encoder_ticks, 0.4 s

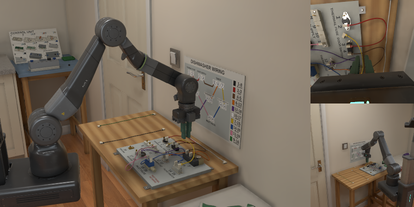R joints -9 46 74 0 60 82, 625 25 81, 0 0 -100, 96 29 0, 13. Torso joints 462. Base. Camera 215 -1306 723, 19 92 -34, 98 -21 -1
1945,2568,2891,2052,2732,2984,13,462,0,0,2048

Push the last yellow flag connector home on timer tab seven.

1945,2580,2898,2052,2713,2984,13,462,0,0,2048
